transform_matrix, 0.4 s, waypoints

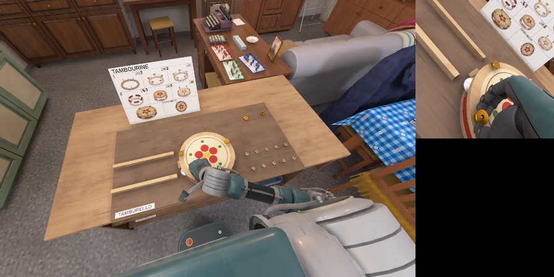R 339 -38 78, -1 0 -100, 96 28 -1, 17, tips 14 30 124, 24 63 125, 7 62 124, -10 42 56, -22 41 51. Base. Camera 119 -23 723, 52 -14 -84, -27 -96 0
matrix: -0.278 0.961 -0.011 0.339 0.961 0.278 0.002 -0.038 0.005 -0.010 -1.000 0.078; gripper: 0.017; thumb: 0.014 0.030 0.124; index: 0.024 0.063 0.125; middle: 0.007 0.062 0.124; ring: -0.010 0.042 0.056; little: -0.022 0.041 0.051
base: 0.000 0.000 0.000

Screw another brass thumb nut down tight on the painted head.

matrix: 0.623 0.782 -0.003 0.339 0.782 -0.623 -0.003 -0.036 -0.005 0.000 -1.000 0.078; gripper: 0.002; thumb: 0.018 0.048 0.119; index: 0.022 0.053 0.122; middle: 0.005 0.053 0.122; ring: -0.010 0.043 0.056; little: -0.021 0.041 0.051
